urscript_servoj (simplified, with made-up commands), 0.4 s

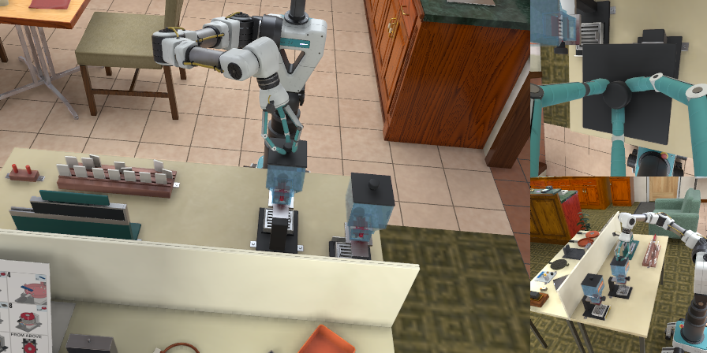R joints 113 30 -83 82 -74 84 -8, 604 29 357, 20 36 -91, -40 -82 -41, 19, tips 0 -17 198, 14 6 197, -13 7 196. Torso joints 290. Camera 1705 32 1357, -70 -4 -71, -12 99 6
servoj([1.9657, 0.5199, -1.4493, 1.4268, -1.2979, 1.4580, -0.1456])
rq_move(227)
set_thumb([0.000, -0.017, 0.198])
set_index([0.014, 0.006, 0.197])
set_middle([-0.013, 0.007, 0.196])
set_torso([0.290])

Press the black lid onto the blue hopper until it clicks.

servoj([1.9755, 0.5179, -1.4461, 1.4223, -1.2932, 1.4705, -0.1448])
rq_move(205)
set_thumb([0.000, 0.016, 0.184])
set_index([-0.025, -0.016, 0.177])
set_middle([0.023, -0.015, 0.177])
